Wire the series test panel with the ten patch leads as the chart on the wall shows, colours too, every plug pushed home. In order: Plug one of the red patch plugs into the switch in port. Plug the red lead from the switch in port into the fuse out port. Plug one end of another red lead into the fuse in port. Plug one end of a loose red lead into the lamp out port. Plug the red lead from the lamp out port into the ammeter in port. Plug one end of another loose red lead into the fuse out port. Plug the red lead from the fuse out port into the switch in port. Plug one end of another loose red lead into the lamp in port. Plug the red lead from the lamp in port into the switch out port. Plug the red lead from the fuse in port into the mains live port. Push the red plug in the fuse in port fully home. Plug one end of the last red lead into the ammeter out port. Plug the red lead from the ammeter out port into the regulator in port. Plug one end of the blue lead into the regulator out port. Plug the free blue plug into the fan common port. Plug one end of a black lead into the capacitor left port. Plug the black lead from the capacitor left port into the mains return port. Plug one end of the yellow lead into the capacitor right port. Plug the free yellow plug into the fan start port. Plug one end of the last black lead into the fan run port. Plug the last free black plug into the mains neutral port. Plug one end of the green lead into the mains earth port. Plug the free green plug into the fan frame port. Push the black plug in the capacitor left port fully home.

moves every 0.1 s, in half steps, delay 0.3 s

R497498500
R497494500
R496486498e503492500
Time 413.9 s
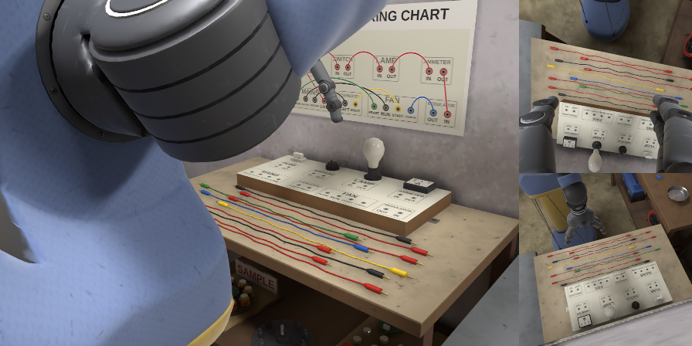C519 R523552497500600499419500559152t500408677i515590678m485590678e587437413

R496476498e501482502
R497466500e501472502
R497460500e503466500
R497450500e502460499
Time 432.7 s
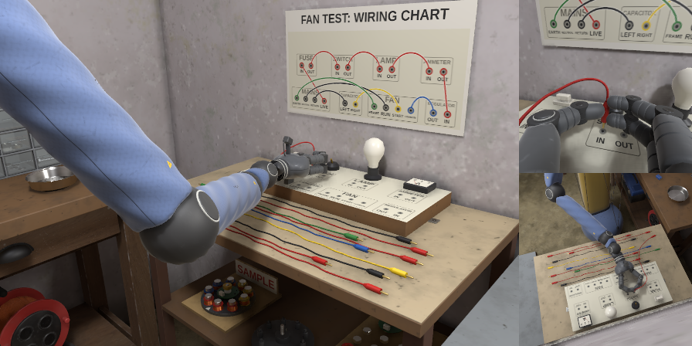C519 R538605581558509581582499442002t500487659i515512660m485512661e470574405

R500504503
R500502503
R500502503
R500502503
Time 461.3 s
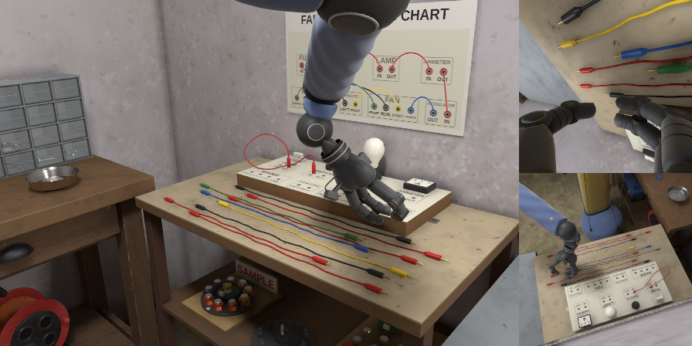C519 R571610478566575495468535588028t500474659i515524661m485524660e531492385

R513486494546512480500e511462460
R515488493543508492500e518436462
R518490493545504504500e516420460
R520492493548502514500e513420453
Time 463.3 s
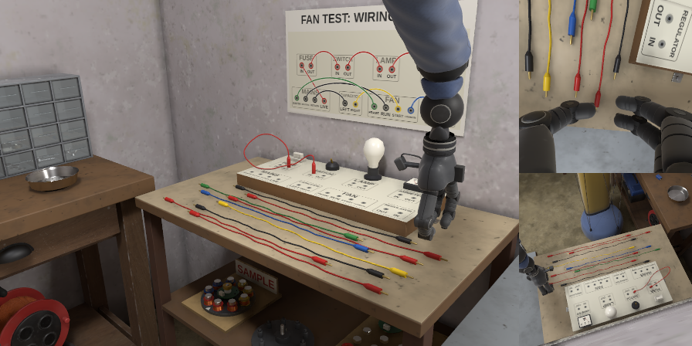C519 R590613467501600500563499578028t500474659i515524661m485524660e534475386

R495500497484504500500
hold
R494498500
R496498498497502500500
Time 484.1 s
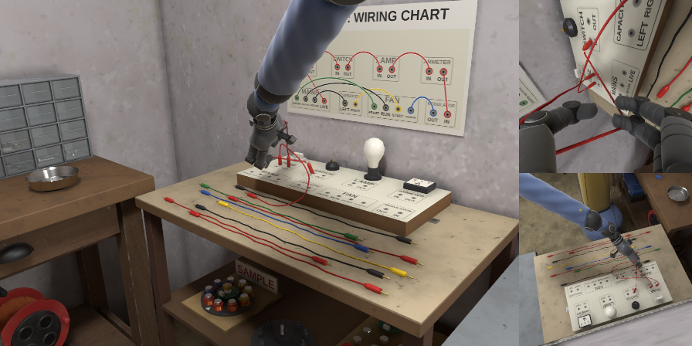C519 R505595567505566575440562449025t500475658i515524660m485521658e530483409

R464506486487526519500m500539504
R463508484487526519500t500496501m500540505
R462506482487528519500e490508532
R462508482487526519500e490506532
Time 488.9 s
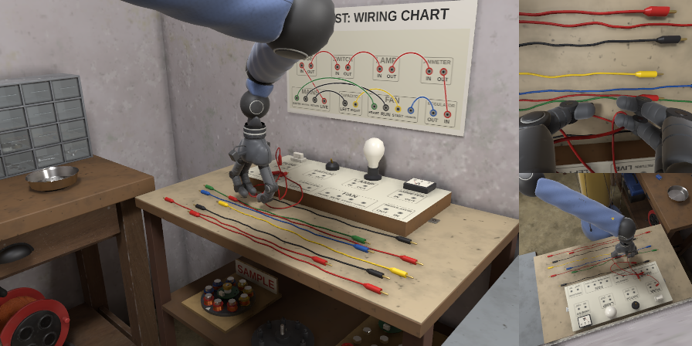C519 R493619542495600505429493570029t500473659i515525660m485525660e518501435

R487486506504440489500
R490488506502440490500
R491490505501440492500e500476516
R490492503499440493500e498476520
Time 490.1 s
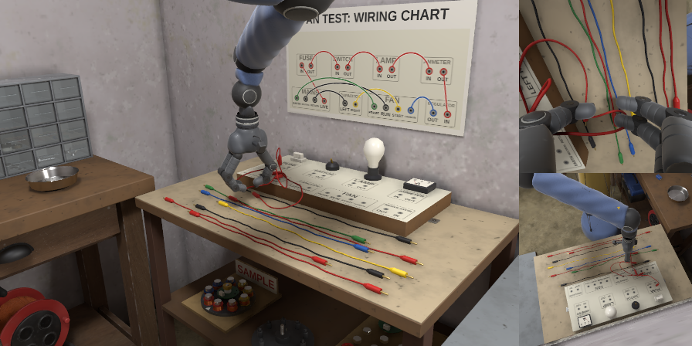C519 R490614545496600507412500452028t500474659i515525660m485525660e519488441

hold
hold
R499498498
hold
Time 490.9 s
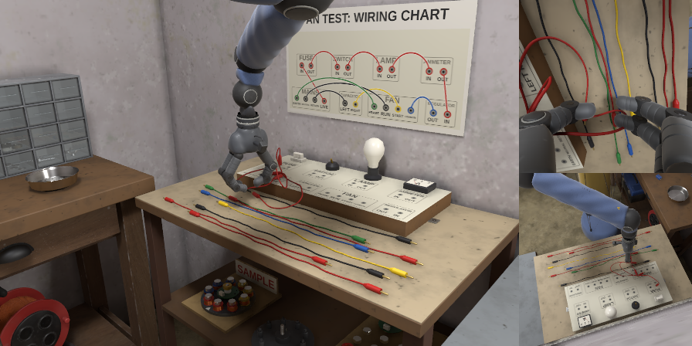C519 R490614545496600507412500452028t500474659i515525660m485525660e519488441

hold
hold
hold
R500498500501484502500
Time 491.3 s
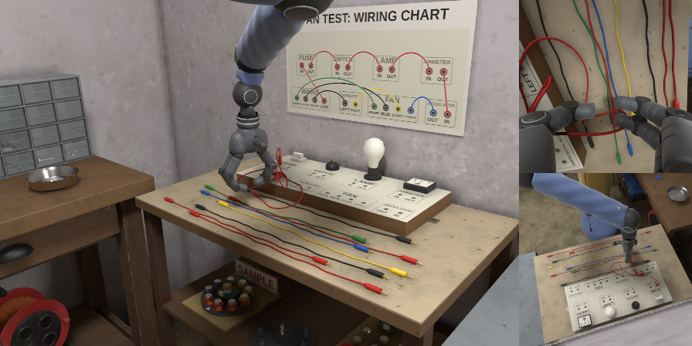C519 R490614545496600507412500452028t500474659i515525660m485525660e519488441

R500498500503470503500
R500500500501472504500
R500502500501482504500
R498500501503490503500
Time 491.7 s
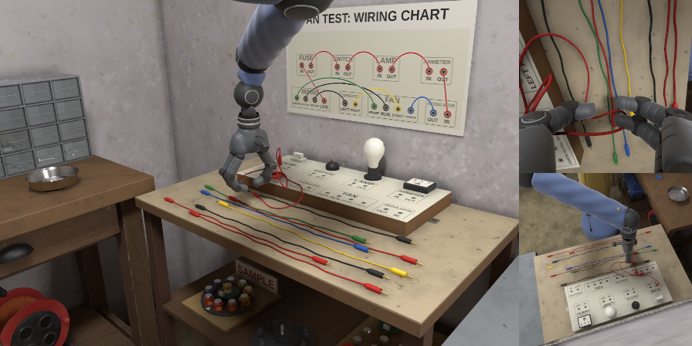C519 R491614545494600507418500443028t500474659i515525660m485525660e519487440

R497500500501494502500
hold
R497498500
hold
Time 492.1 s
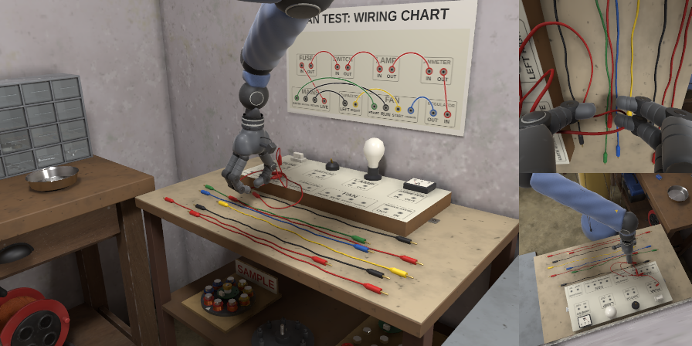C519 R491615545491599507424498435028t500474659i515525660m485525660e520487440

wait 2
R495494497505506496500t500499500i500501500m500501500
R492490494512514493500
R490488488522522492500
R489488483529530494500
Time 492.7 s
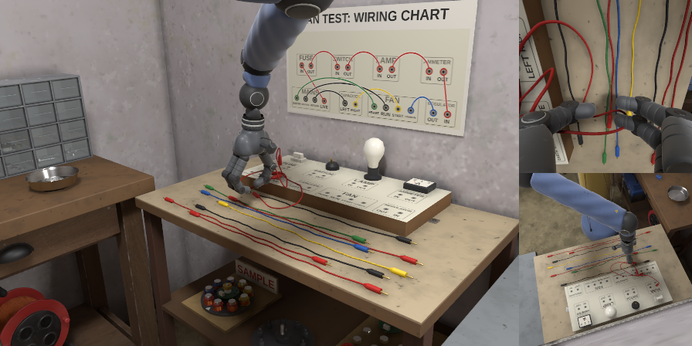C519 R491615545491599508424499435028t500474659i515525660m485525660e520487439

R486490480535536502500e528530393
R483488480542542512500e525536377
R485488482536544527500
R487488485529540541500
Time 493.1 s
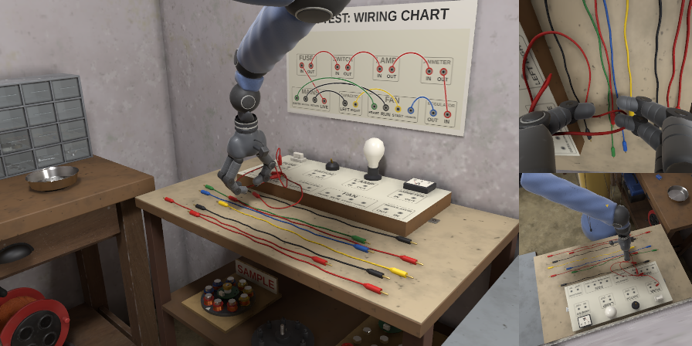C519 R489613543499597526413512452030t500473659i515525660m485525660e526491421

R491492489518534550500
R495492494506528557500
R496494501495522559500
R496496508482520557500
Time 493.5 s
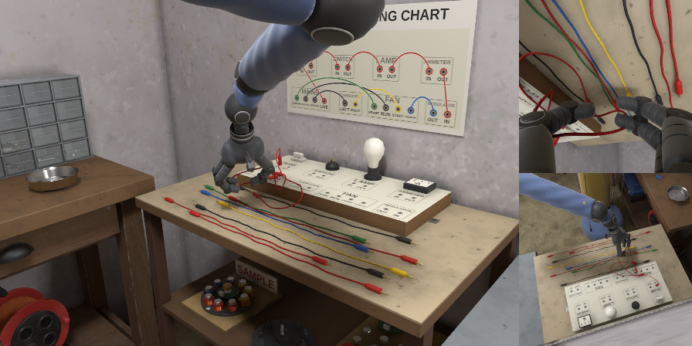C519 R486611539491587548401498485030t500473659i515526660m485525660e528499399

R496496514470518551500e492504556
R495496519459518545500e487498584
R495498525450522531500e480494610
R495500528445526515500e473488627
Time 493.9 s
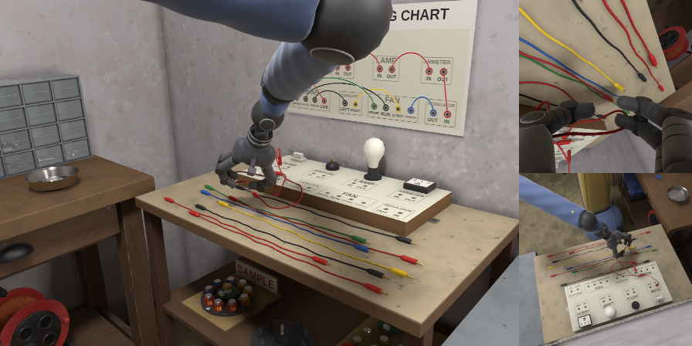C519 R485610540464582545410457505030t500473659i515526660m485525660e527502401

R492500531446528495500e468480634
R488502529448530478500e463472633
R486502527456532464500
R487504524464532454500
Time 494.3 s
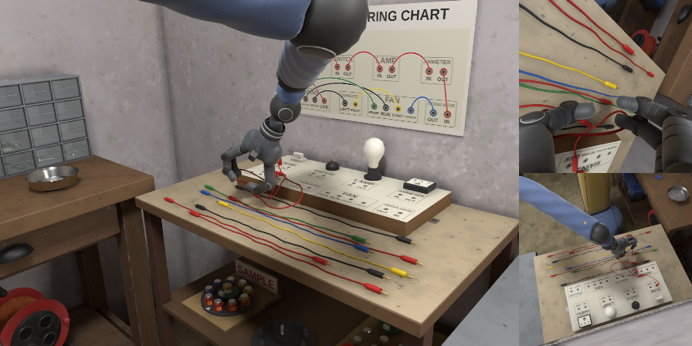C519 R485610545454586523424449540030t500473659i515526660m485525660e522499425

R490504519474526457500
R490504513483520462500
R494502508491514471500e474482556
R494502505496508480500e481480542
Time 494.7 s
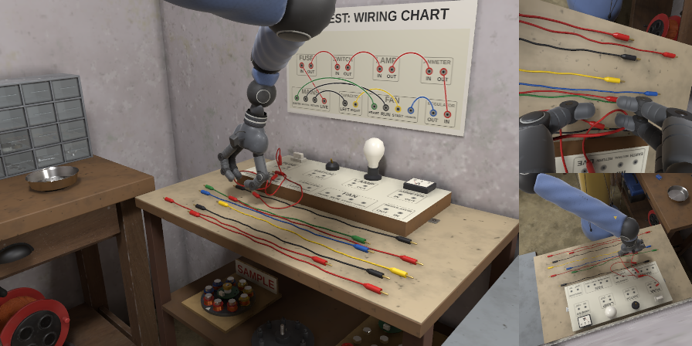C519 R483612550481598503429484568030t500473659i515526660m485526660e514495447

R495500504497506487500e486482530
Re490486522
R497500500499502496500
hold
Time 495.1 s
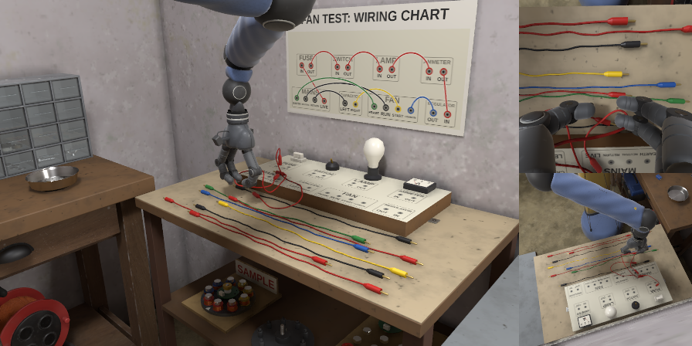C519 R483614552500600499434501575030t500473659i515526660m485526660e510490456

hold
hold
hold
hold
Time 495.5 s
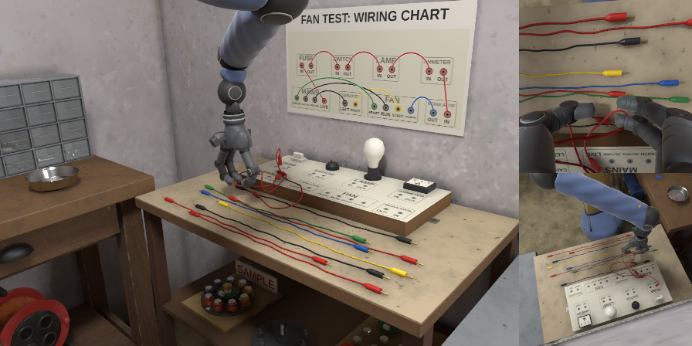C519 R483614552502600498435503576030t500473659i515526660m485526660e510489457

hold
hold
R483518486500498500500
R470538473
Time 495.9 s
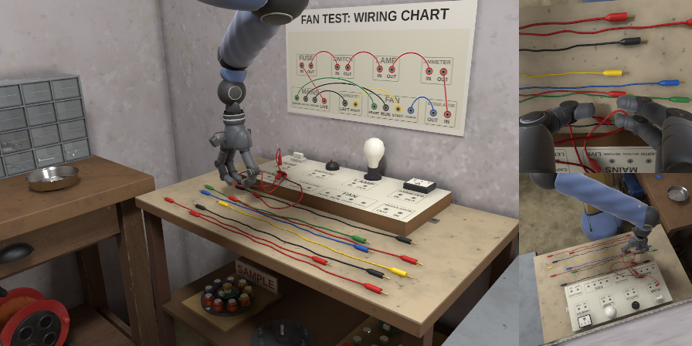C519 R483614552502600498435503576030t500473659i515526660m485526660e510489457

R478542480
R491536492
R497526500
R497518500
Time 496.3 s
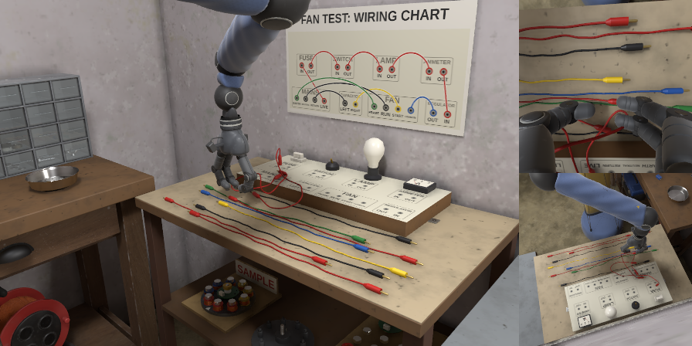C519 R480620549502600498435503576030t500473659i515526660m485526660e509494456

R499512498
R500512497
R503510500m500502504e495502507
R508510504m500504505
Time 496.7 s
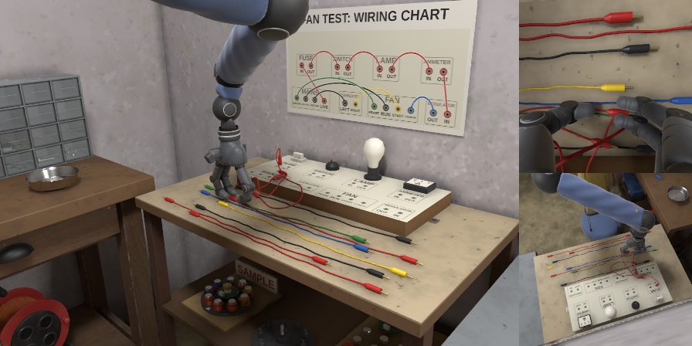C519 R479625549502600498435503576029t500473659i515526660m485524658e509496456

R520508515m500505506
R528508521m500505506
R533498530
R532498528
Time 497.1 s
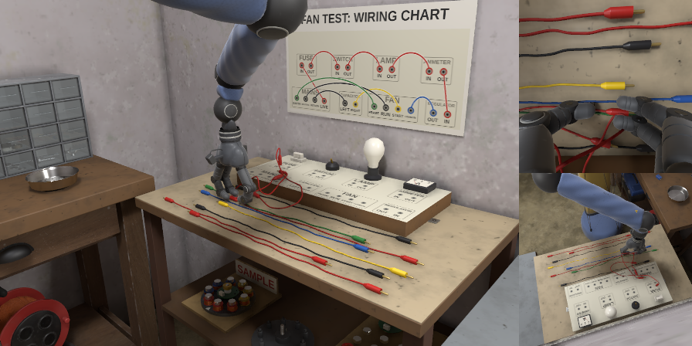C519 R481626550502600498435503576030t500473659i515526660m485525659e508496457

R514500514
R493500495
R477500482
R472500479m500503502
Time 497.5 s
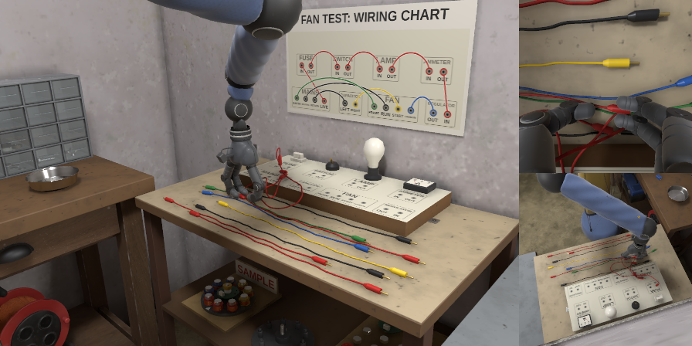C519 R488626556502600498435503576030t500473659i515525660m485525660e506496460

R480494485
R489488493
R495472497m500502500
R497458500m500499499e507476499
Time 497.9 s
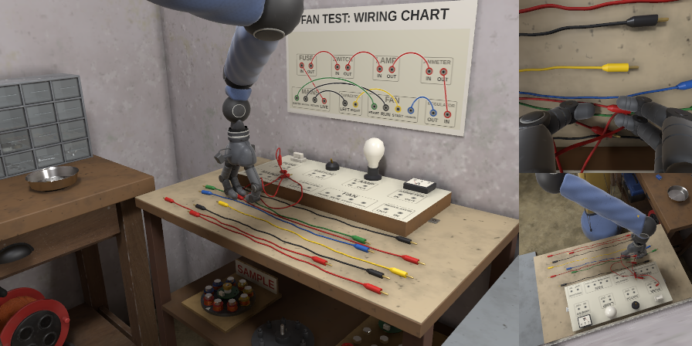C519 R484626553502600498435503576030t500473659i515525660m485526661e507496458

R508454506501500504500m500498498e508472501
R518458516502498506500e506480500
R521466519501498502500
R520474520497500497500
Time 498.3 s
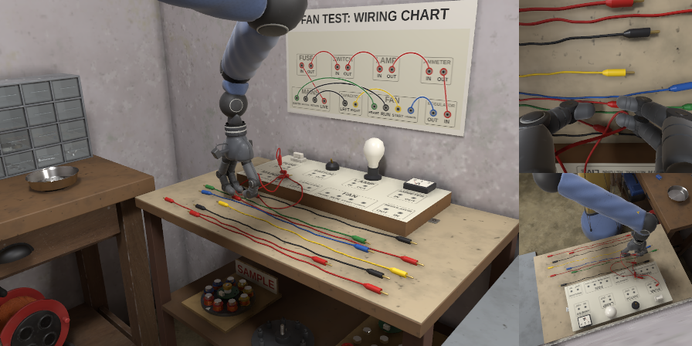C519 R484620553502600498435502576031t500473659i515525660m485527662e509491457

R515484518497502497500
R510492512
R505498503500500497500
R500500500
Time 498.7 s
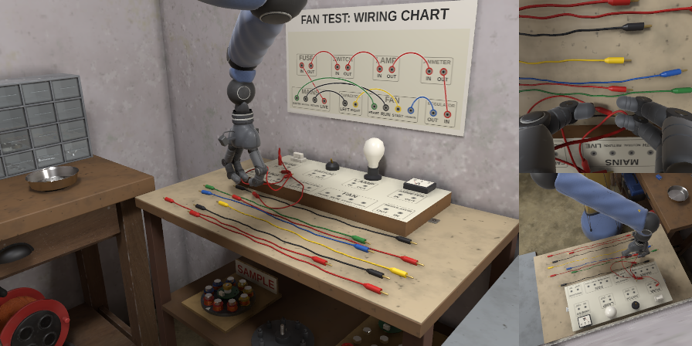C519 R489614557501600498434502575030t500473659i515525660m485526660e508488460

hold
hold
R497498500
hold
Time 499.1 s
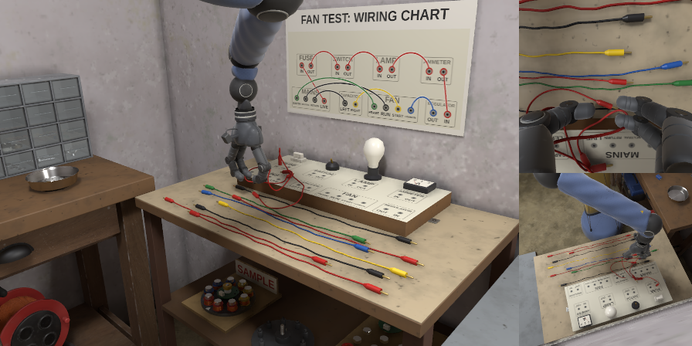C519 R491614558502600498435503576030t500473659i515525660m485526660e508488460

hold
hold
R480520483
R466540469498502501500
R474544475
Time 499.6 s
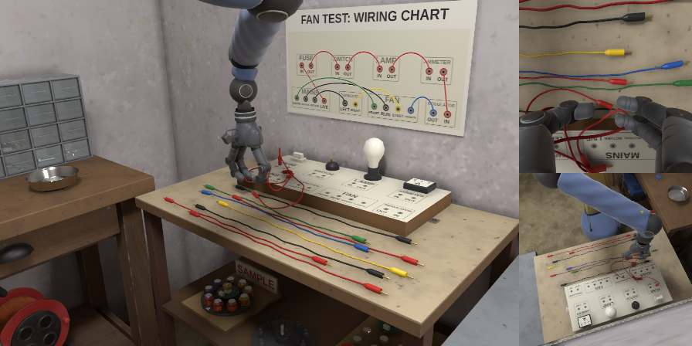C519 R491614558502600498435503576030t500473659i515525660m485526660e508488460

R491534492
R496526498
R498518501
R497512500
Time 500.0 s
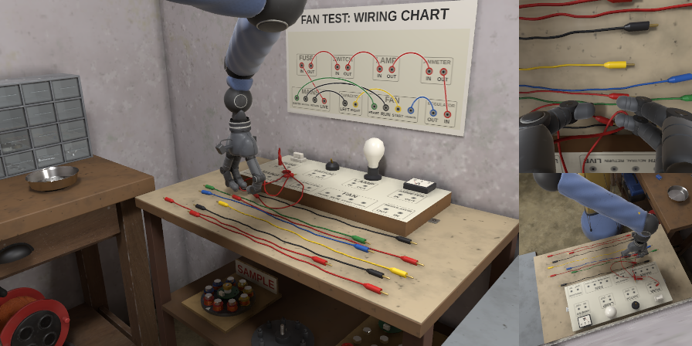C519 R486622554501600498435503576030t500473659i515525660m485526660e507494459

R496512495
R494510492i500503504
R490510488i500504505
R482510481i500505506
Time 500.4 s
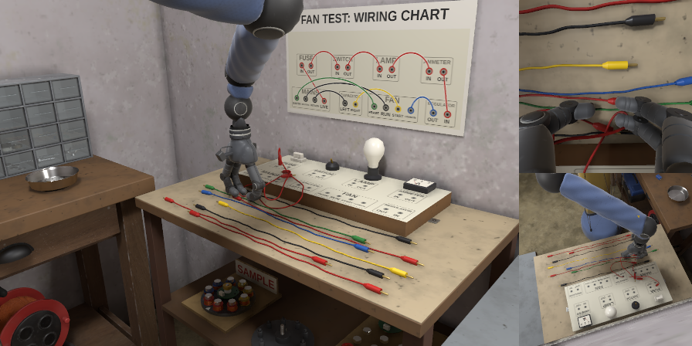C519 R486625554501600498435502576029t500473659i515523657m485526660e507496459

R474510475e502504496
R472506476
R475500479i500501501
R492502494
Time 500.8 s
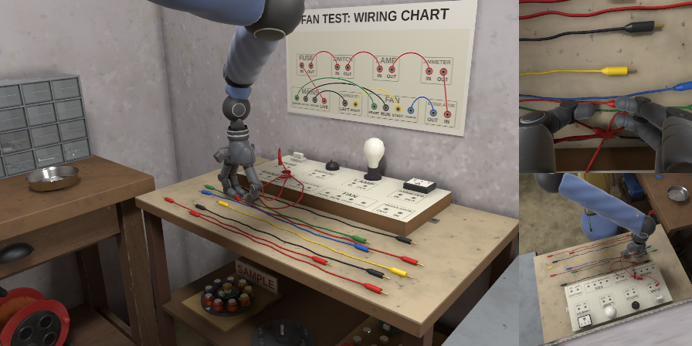C519 R484626552501600498435502576030t500473659i515525659m485526660e507496457

R512502511499498498500
R521500519
R521500519i500501501m500501501
R512496511
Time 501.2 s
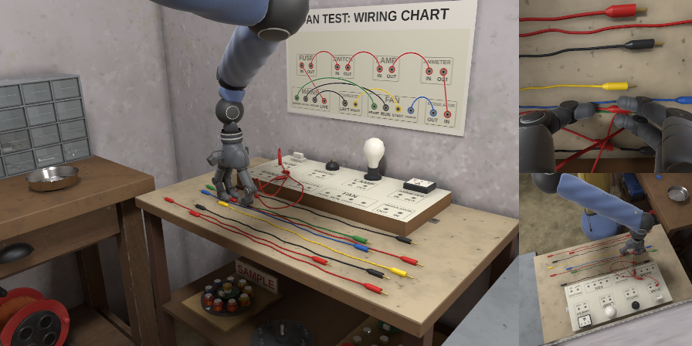C519 R481626550501600498435502576030t500473659i515526660m485525660e508496457

R503488503
R500472500
R498456501
R502452506501500502500i500500499
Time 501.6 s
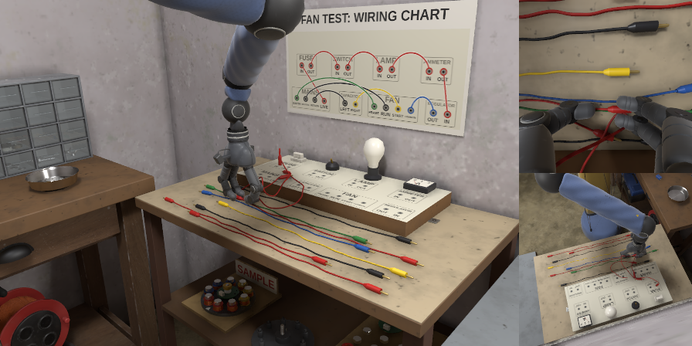C519 R485626553501600498435503576030t500473659i515526661m485526660e507495458

R509458511502498506500i500499499m500500499
R513466515500498503500
R516476516499500498500
R512486514499502496500
